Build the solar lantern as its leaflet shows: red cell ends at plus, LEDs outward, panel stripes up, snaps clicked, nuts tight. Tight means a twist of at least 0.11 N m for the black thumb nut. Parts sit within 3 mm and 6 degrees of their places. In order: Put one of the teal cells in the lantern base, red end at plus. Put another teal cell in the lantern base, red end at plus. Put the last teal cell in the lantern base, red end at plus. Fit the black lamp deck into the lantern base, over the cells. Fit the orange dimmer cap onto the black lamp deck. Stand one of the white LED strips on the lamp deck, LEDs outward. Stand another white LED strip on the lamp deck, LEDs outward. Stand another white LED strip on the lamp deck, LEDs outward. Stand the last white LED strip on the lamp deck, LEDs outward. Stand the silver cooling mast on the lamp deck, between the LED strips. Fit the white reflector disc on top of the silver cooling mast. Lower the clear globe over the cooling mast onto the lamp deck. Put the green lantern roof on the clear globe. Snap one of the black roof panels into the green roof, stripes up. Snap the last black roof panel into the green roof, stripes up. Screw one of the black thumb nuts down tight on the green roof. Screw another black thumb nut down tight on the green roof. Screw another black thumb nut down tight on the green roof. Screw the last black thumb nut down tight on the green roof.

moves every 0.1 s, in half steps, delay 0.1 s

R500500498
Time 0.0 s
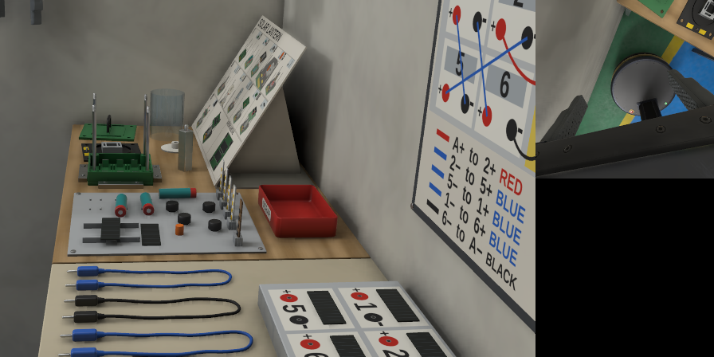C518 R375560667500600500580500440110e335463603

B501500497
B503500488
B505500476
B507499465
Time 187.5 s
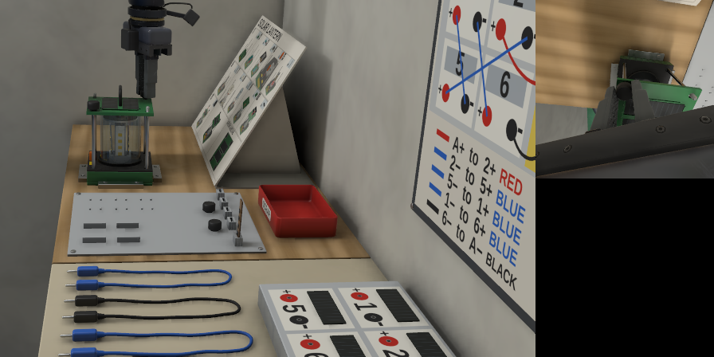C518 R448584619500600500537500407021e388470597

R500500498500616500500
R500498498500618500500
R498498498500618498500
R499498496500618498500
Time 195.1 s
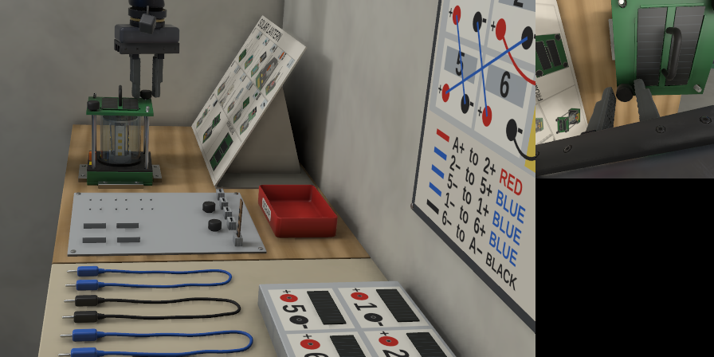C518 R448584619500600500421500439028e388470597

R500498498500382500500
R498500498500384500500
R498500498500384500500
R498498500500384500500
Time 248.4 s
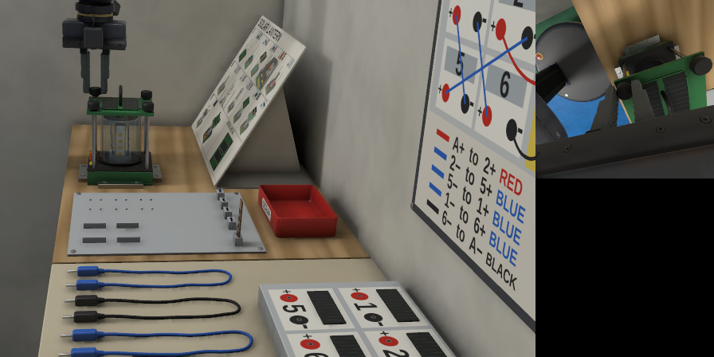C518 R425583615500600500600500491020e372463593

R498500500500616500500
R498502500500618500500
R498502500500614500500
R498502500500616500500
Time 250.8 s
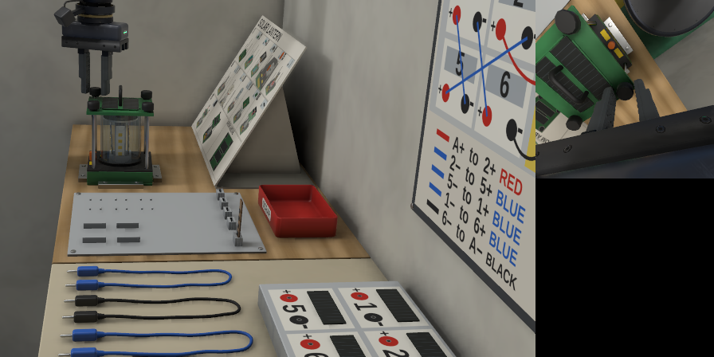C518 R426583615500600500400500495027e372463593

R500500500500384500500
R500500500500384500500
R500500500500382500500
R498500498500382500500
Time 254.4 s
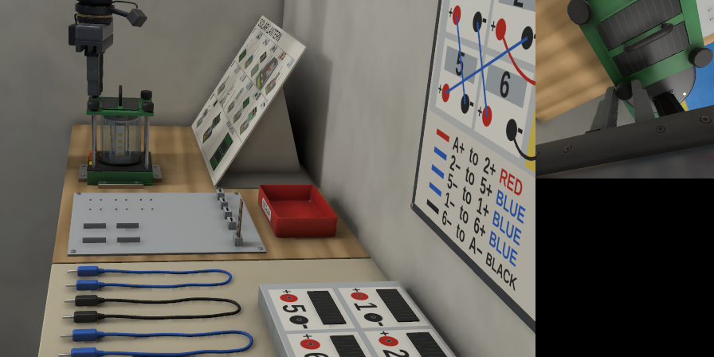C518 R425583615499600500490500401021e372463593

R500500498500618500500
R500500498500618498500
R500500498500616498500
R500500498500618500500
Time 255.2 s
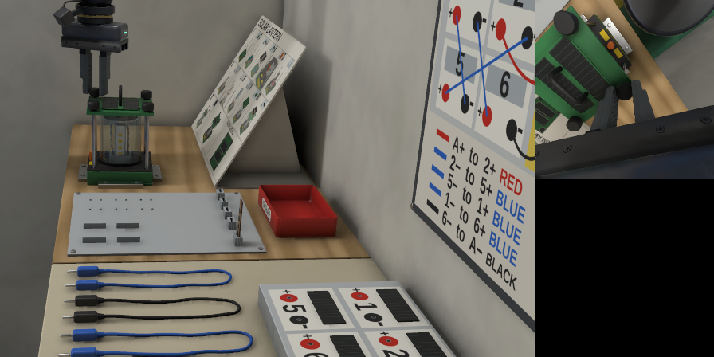C518 R425584615500600500404500529021e372463593

R498500498500574500507
R498500498500532500500
hold
R500498500
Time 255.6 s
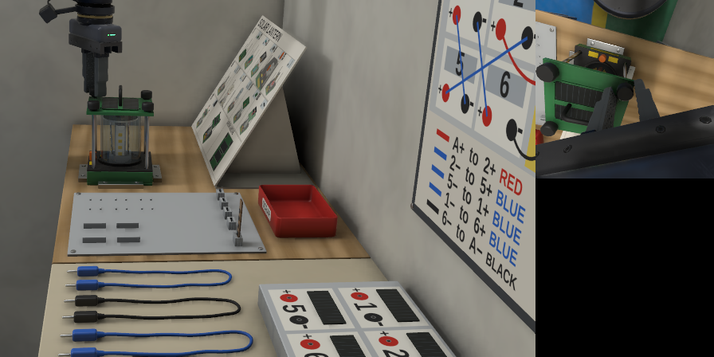C518 R425584615499600500434500575028e372463593

hold
hold
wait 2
R500500498500452500500
R500500498500402500500
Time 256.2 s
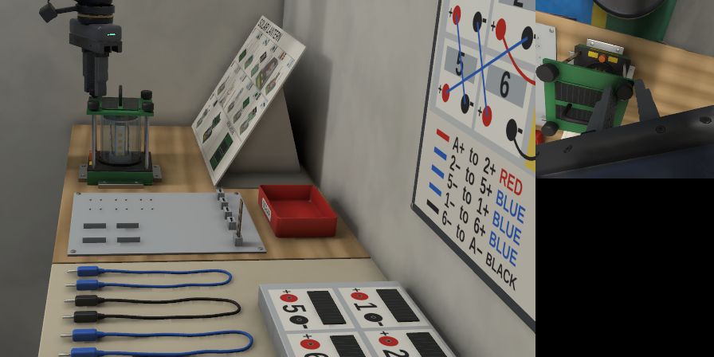C518 R425583615500600500431500572028e372463593

R500500498500384500500
R500498500500384500500
R498498500500382500500
R498500498500384500500
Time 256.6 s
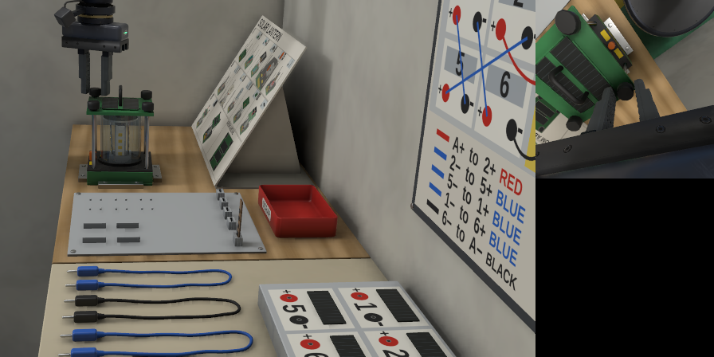C518 R426583615500600500400500495028e372463593

R500500498500384500500
R500500500500382500500
R500500500500382500500
R498500498500382500500
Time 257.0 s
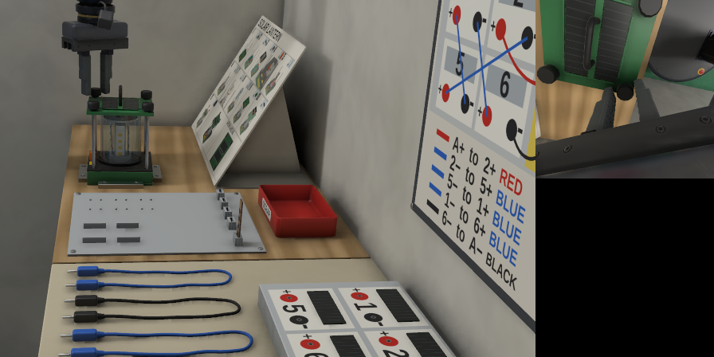C518 R426584615500600500432500427028e372463593

R500498498500382500500
R500498500500384500500
R500500500500384500500
R498500500500384500500
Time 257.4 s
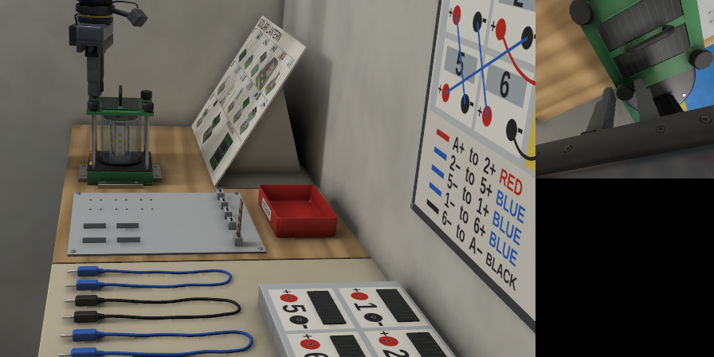C518 R426583615500600500523500403028e372463593

R498500498500384500500
R498498498498382500500
R500498498498382500500
R500500500500384500500
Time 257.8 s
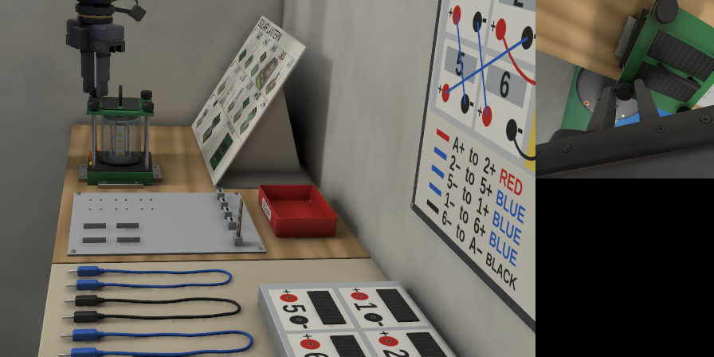C518 R425584615500600500584500446028e372463593

R498500500500382500500
R498500500500382500500
R498498498500384500500
R500498498500384500500
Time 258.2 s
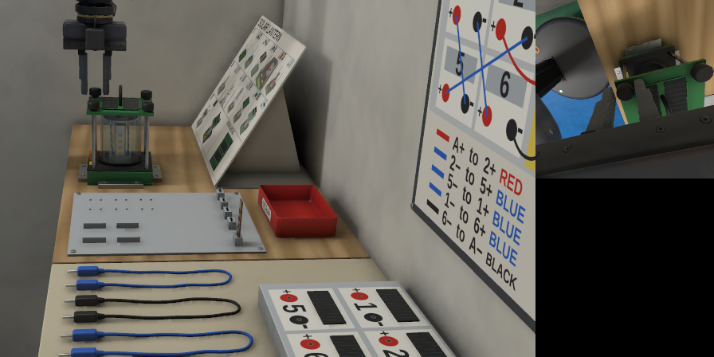C518 R425584615500600500595500531028e372463593

R500500498500382500500
R500500498500392500487
R498500498500430500500
R498498500500478500500
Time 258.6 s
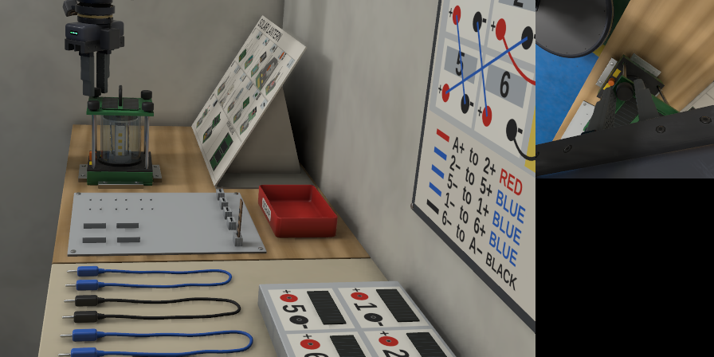C518 R425584615499600500534500594021e372463593

R498498500500540500500
R500500500500590500500
R500500500500614500500
R500500500500618500500
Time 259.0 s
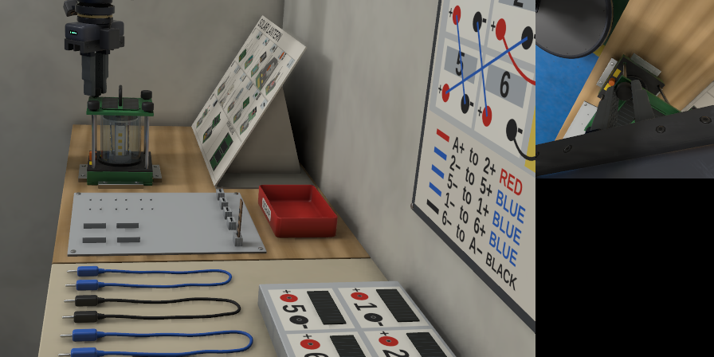C518 R425584615499600500567500574020e372463593

R500500500500618500500
R500498500500616500500
R500498500500618500500
R500500500500618498500
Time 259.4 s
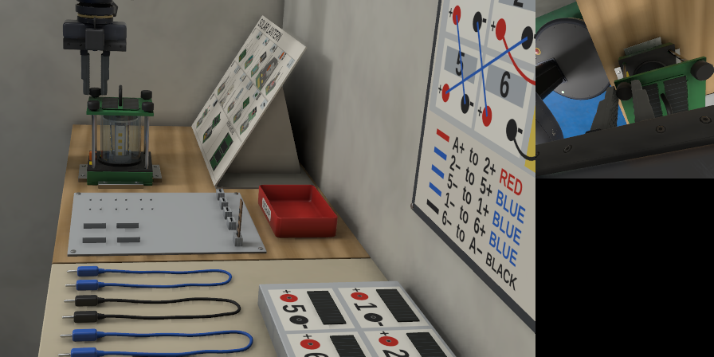C518 R425584615499600500600501496020e372463593

R500500500500616498500
R500500500500616500500
R500500500502618500500
R500500500502618500500
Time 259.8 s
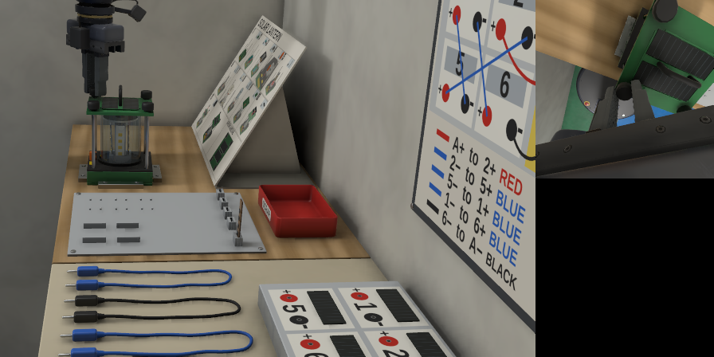C518 R425584615500600500561500421020e372463593

R500500500500616500500
R500500498500616500500
R500500498500616498500
R500500498500618498500
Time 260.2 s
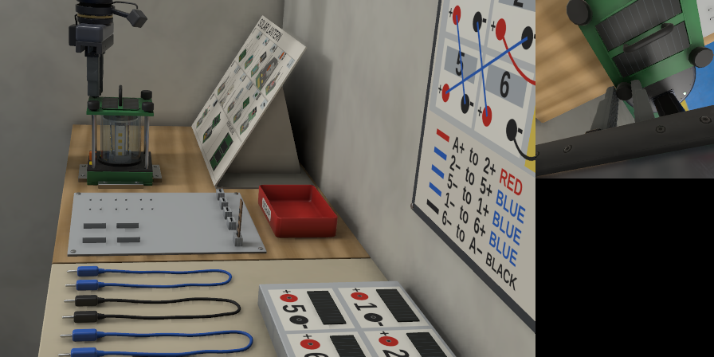C518 R425584615499600500489500401020e372463593

R500500498500618500500
R500500498500618500500
R500500498500618500500
R500500498500618498500
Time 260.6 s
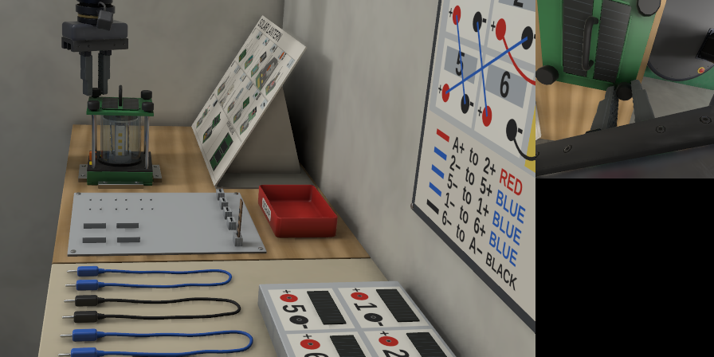C518 R425584615499600500417499445020e372463593

R500500498500616498500
R498500498500616500500
R498500500500618500500
R498500500500610498510
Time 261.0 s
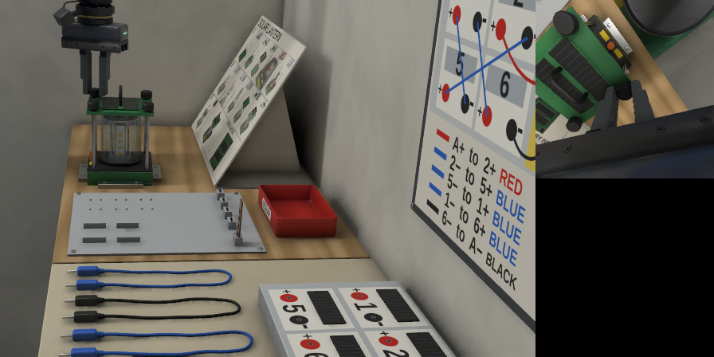C518 R425584615500600500404500529020e372463593

R498500498500572498507
R500498498500522500500
R500498498500460500500
R500500500500408500500
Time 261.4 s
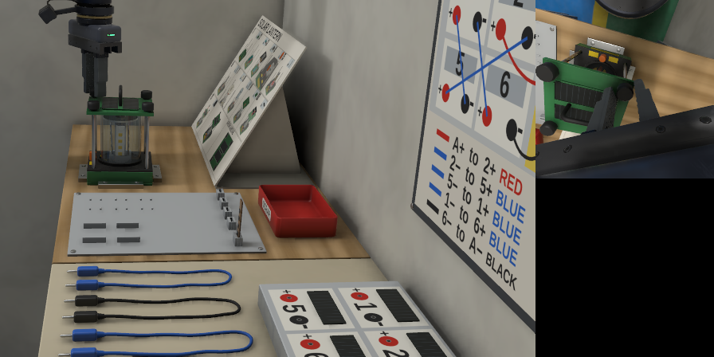C518 R425584615500600500429500570027e372463593

R500500500500388500500
R500498500500384500500
R500498498500382500500
R498500498500382500500
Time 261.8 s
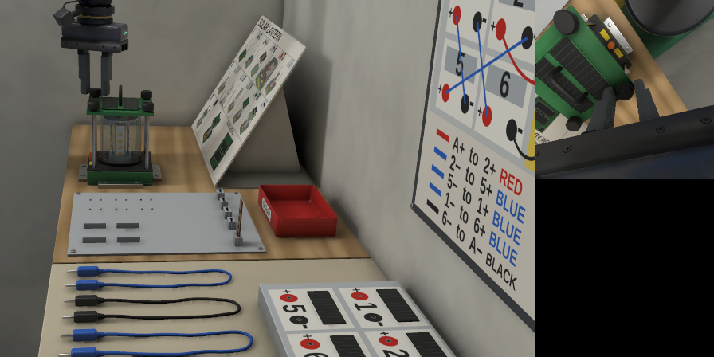C518 R426584615500600500400500507027e372463593

R500500498500384500500
R500500500500382500500
R500498500500384500500
R498498500498384500500
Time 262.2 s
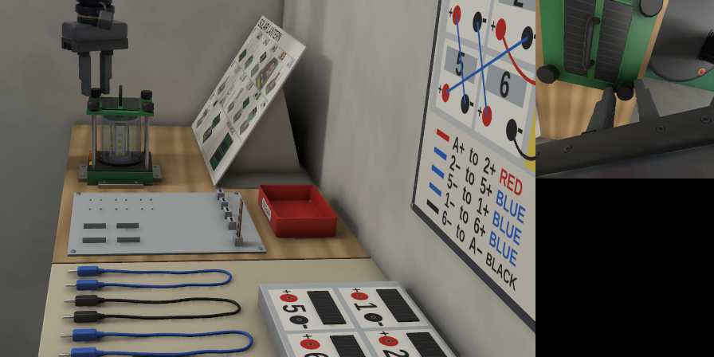C518 R426584615500600500432500427027e372463593

R498500498498382500500
R498500498500382500500
R500500498500384502500
R500498500500382500500
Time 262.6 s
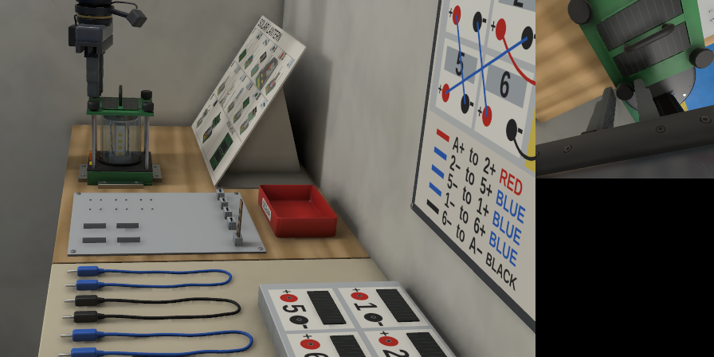C518 R425584615500600500512500401027e372463593

R500500500500384500500
R498500500500384500500
R500500498500382500500
R498498498500384500500
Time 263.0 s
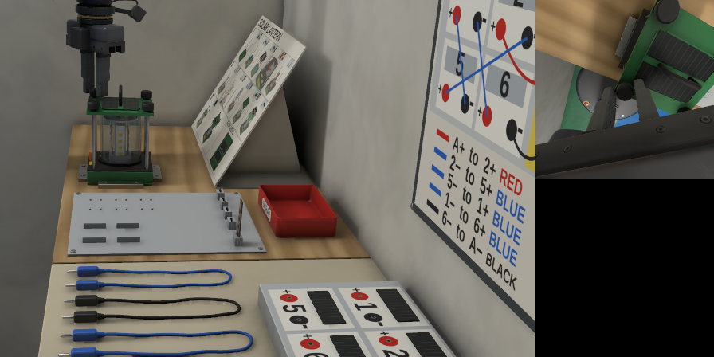C518 R425584615500600500590500455027e372463593

R498498498498384500500
R498500500498382500500
R500500500500382500500
R500500498500384500500
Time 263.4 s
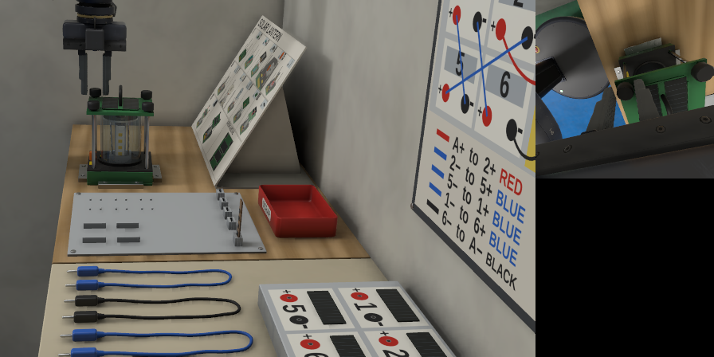C518 R425584615500600500591501540027e372463593

R500498498500382500500
R498498500500392500487
R498498500500430500500
R500500498500470500500
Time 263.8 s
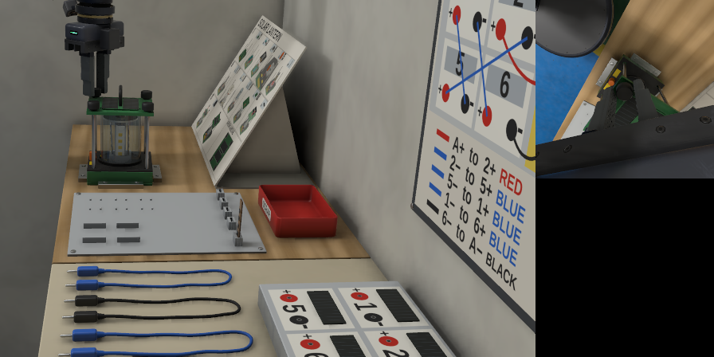C518 R425584615500600500534501594021e372463593

R500500498500492500500
hold
hold
R500500500500548500500
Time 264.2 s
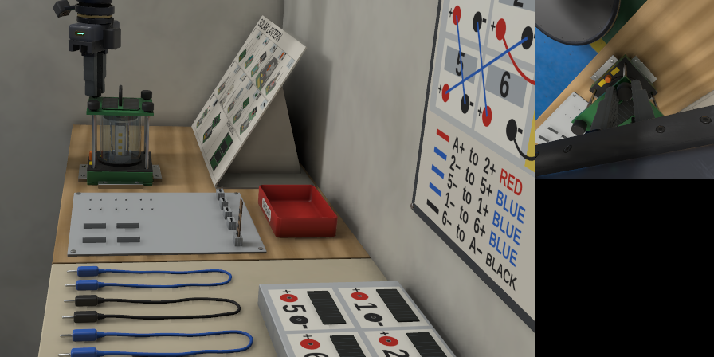C518 R425584615500600500527500596021e372463593

R500500500500596500500
R500500500500614498500
R500500498500616498500
R500500498502618500500
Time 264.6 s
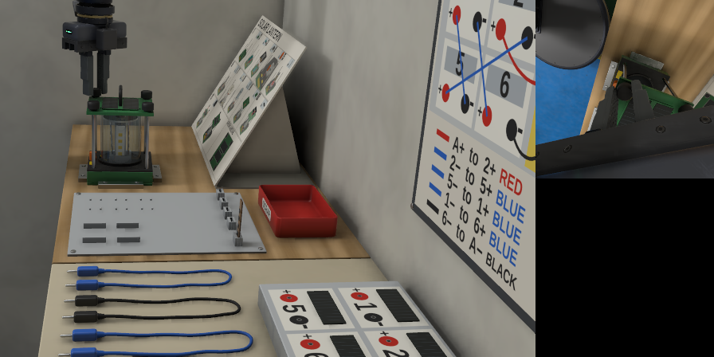C518 R425584615500600500574500567021e372463593

R500500498502618500500
R500500498500618500500
R500500498500618500500
R498500498500618500500
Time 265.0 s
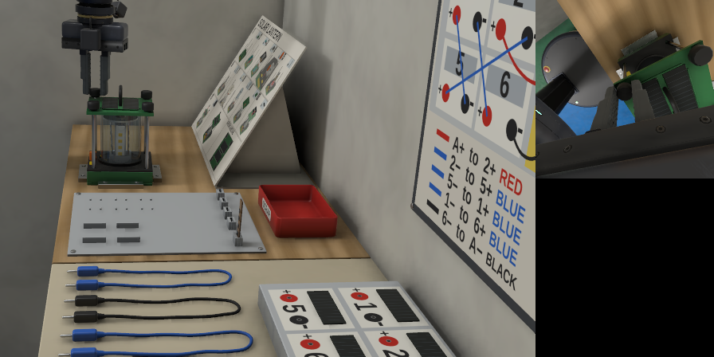C518 R425584615500600500597500474021e372463593

R498500498500616500500
R498500498500618500500
R498500498500618500500
R498500498500616500500
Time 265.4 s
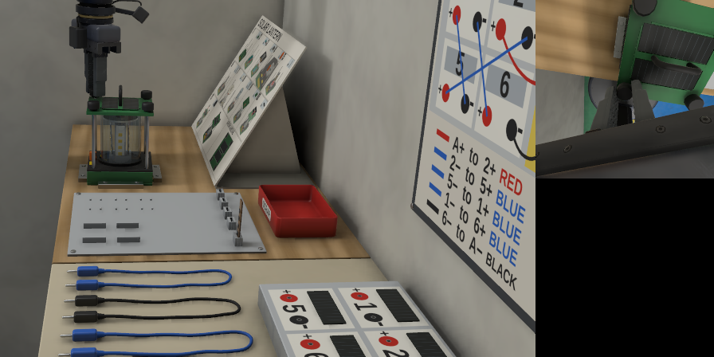C518 R426584615500600500552500414021e372463593

R498500498500618500500
R498500500500616500500
R498500500500616500500
R498500500500618500500
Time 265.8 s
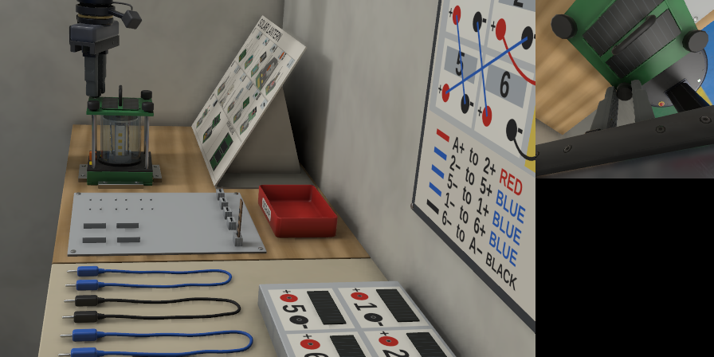C518 R426584615500600500458500409021e373463593

R498500500500618500500
R498500500500618500500
R498500500500616498500
R498500500500616498500
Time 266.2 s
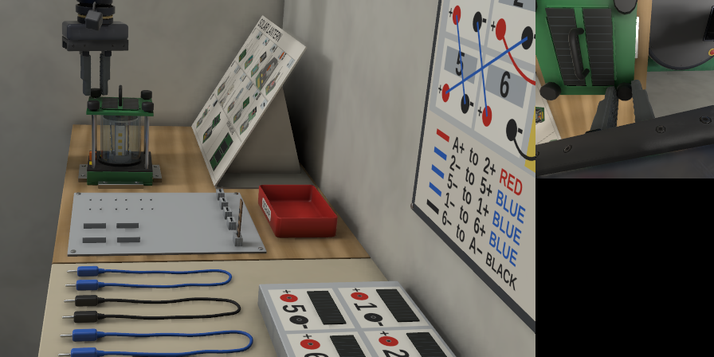C518 R425584615500600500403500475021e372463593

R500500500502616500500
R500500500502618500500
R500500500500610500510
R500500500500572500507
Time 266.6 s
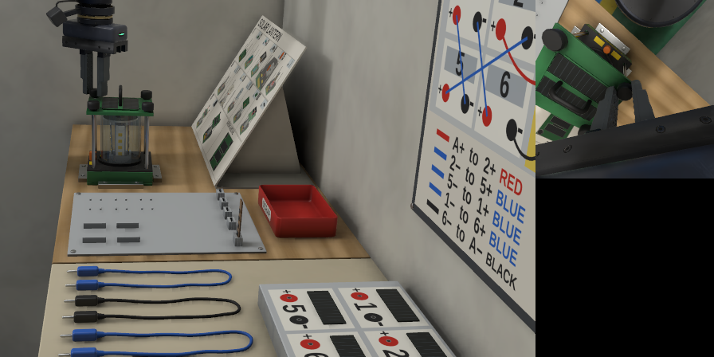C518 R425584615500600500419500558021e372463593

R500500500500522500500
R498500498500460498500
R500498498500408500500
R500498500500386500500
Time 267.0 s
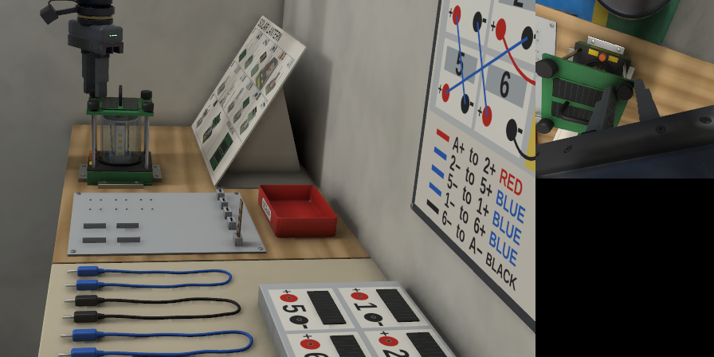C518 R425584615500600500418500557028e372463593

R500500500500384500500
R498500498500384500500
R500500498500382500500
R500498498500382500500
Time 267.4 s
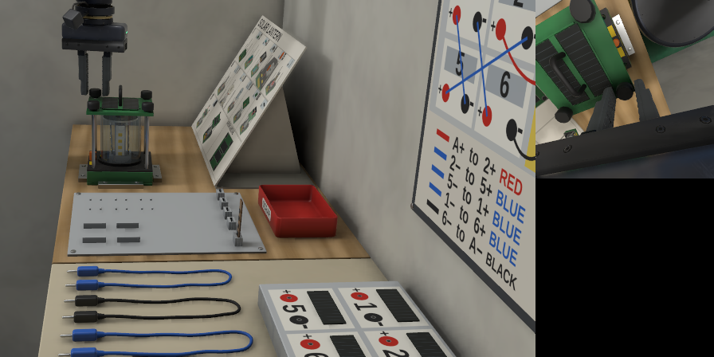C518 R425584615500600500401500485028e372463593

R500498500500382500500
R500500500500382500500
R500500500500382500500
R498500498500384500500
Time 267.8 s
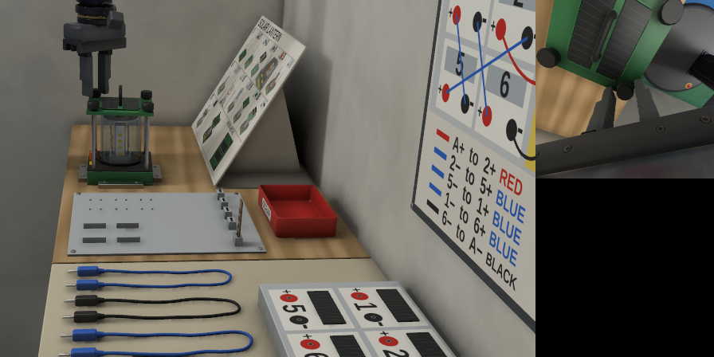C518 R426584615500600500459500409028e373463593

R498498498500384500500
R500498500500384500500
R500500500498382500500
R498500500498380500500
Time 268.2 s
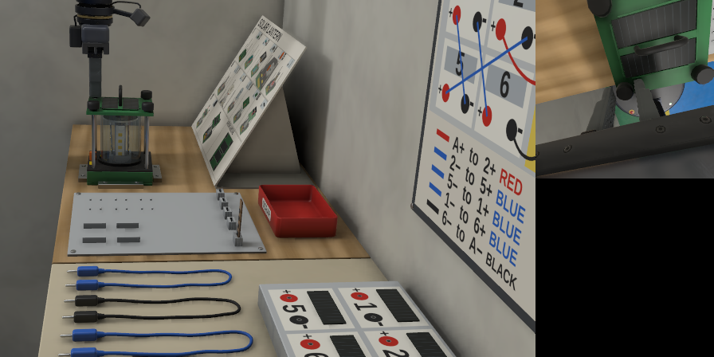C518 R426584615500600500543500410028e372463593

R498500498500382500500
R500498498500384500500
R500500498500384500500
R498500500500382500500
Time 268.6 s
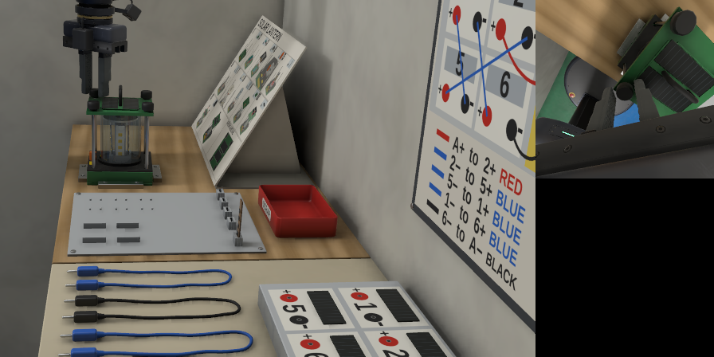C518 R426584615500600500597500476028e372463593

R498500500500384500500
R500498498500384500500
R500498498500384500500
R498500498500382500500
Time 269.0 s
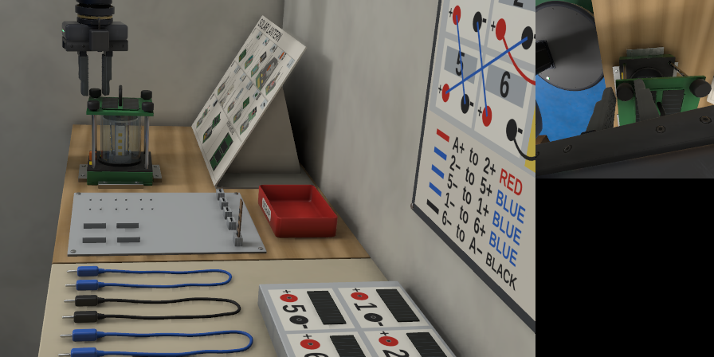C518 R425584615500600500581500559028e373463593

R498500500500390500487
R498500500500428500500
R500498498500478498472
R500498498500540498500
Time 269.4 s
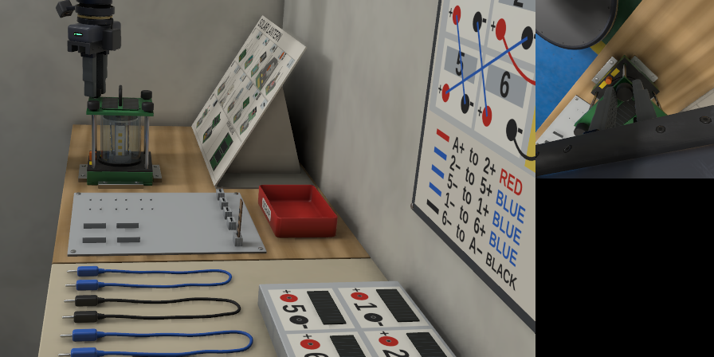C518 R425584615499600500529500596021e372463593

R500498498500588500500
R500498500500610500500
R500498500500614500500
R500498498500612500500
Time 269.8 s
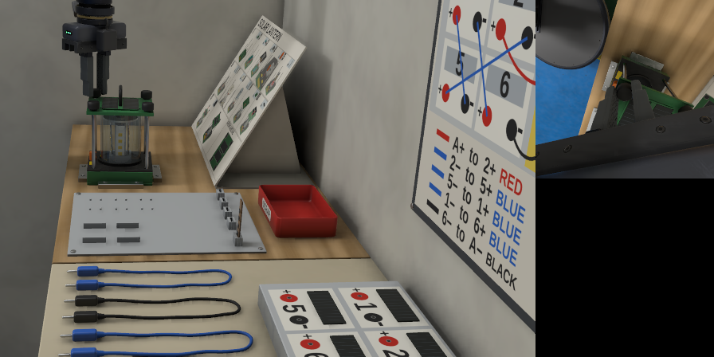C518 R425584615500600500581500559020e372463593

R500498498500612500500
R500498498500614500500
R500498498500614500500
R500498498500612500500
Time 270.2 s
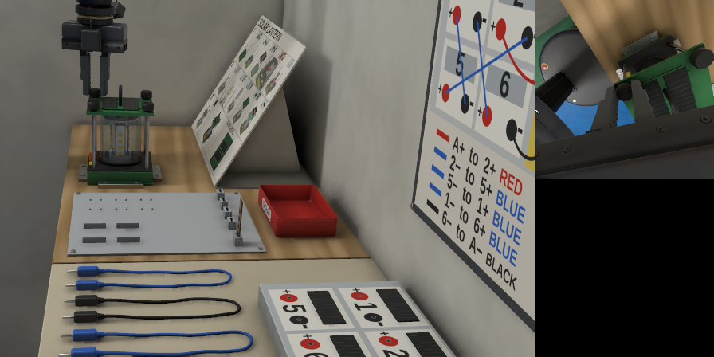C518 R425584615500600500599500489020e373463593

R500498498500614500500
R498498498500614500500
R498498500500612500500
R498498500500612500500
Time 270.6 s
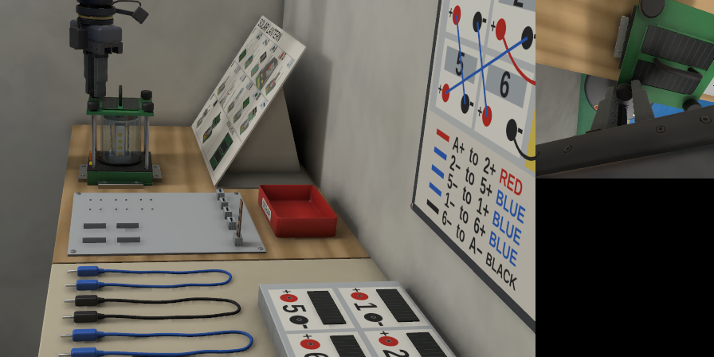C518 R426584615500600500550500413020e373463593

R498498500500614500500
R498498498500614500500
R498498500500614498500
R498498500500614498500
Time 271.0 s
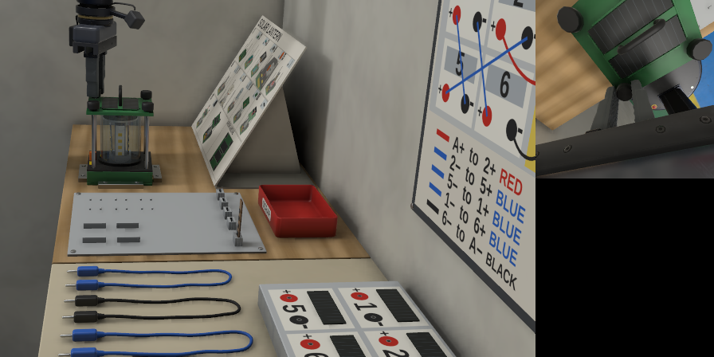C518 R426584615500600500467500405020e373463593

R500498500502612500500
R500498500502614500500
R500498500500612500500
R500498500500614498500
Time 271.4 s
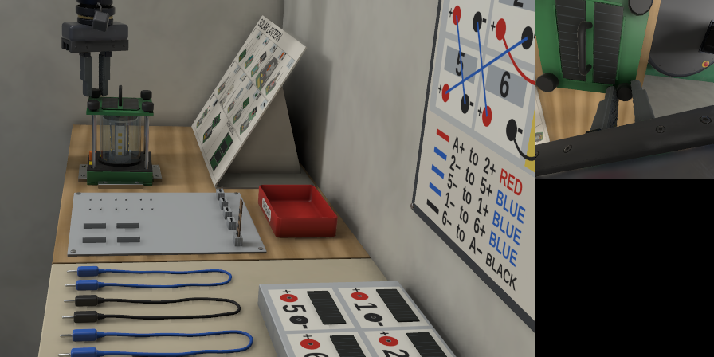C518 R425584615499600500412499452020e373463593

R500498500500612498500
R500498500502594498500
R500498500502576498500
R500498500500570500500
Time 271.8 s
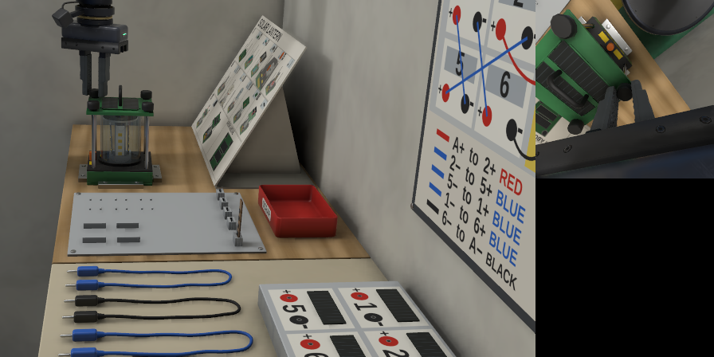C518 R425584615500600500404500528021e373463593

R498500500500564500500
R498500500500542500500
R498500498
hold
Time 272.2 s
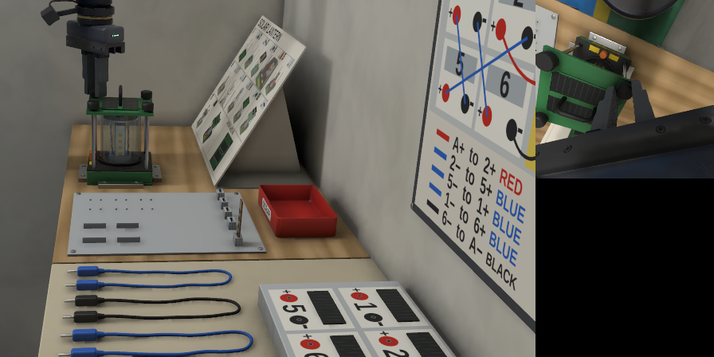C518 R425584615500600500425500566020e373463593

hold
hold
R498500498500500500510
R498500498500500500509
hold
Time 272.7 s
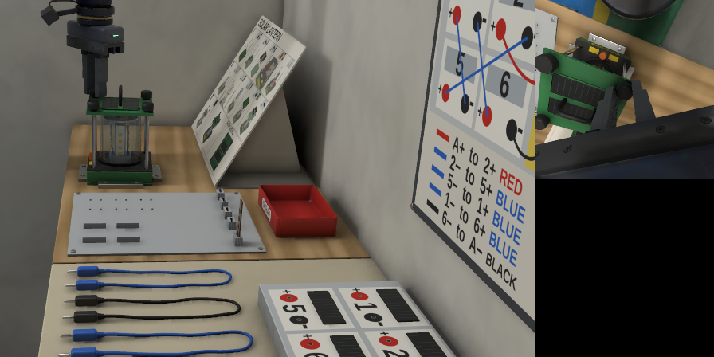C518 R425584615500600500425500566026e373463593

R500498500
hold
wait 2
R498476498
R500448498
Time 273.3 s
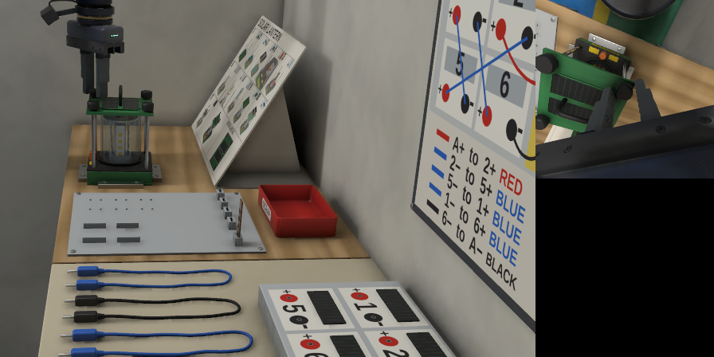C518 R425584615500600500425500566029e371463593

R514422500
R530412502500500500540
R556414506
R575424509
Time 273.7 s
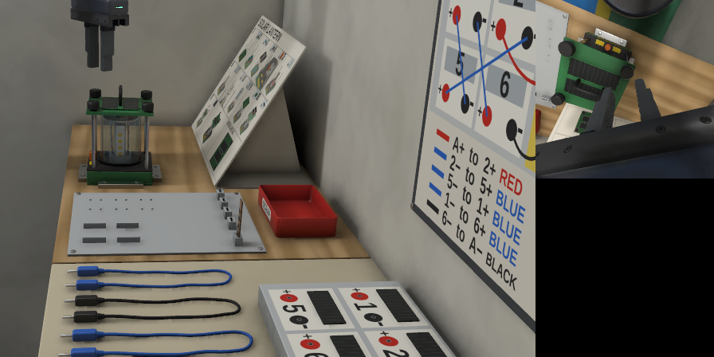C518 R430567616500600500425500566038e365461590

R583436511
R577446510
R560460507
R538474504
